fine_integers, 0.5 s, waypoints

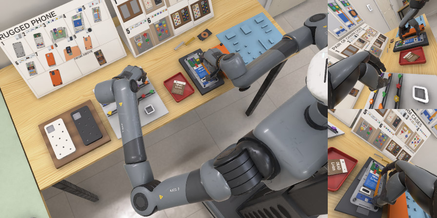R 469 -69 45, 5 -1 -100, 96 -27 5, 48, tips 17 2 123, 28 90 125, 6 44 75, -13 40 67. L 560 211 103, 4 -18 -98, -49 86 -17, 21, tips 17 -28 123, 25 -66 125, 6 -65 125, -14 -66 121. Base. Camera 62 438 1147, 32 -21 -93, -61 -79 -3
46854,-6854,4548,24718,18779,468,4829,1750,221,12338,2753,9027,12493,560,4375,7462,-1309,4013,6697,56007,21137,10350,7868,-30162,2865,2056,1704,-2834,12323,2521,-6568,12472,560,-6513,12468,-1428,-6606,12113,0,0,0

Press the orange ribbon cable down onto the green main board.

46818,-6968,4247,24714,18771,484,4864,1650,221,12338,2778,8996,12462,560,4380,7433,-1328,4011,6707,56004,21128,10364,7869,-30164,2862,2076,1688,-2879,12330,2488,-6591,12476,560,-6498,12452,-1455,-6608,12116,0,0,-1
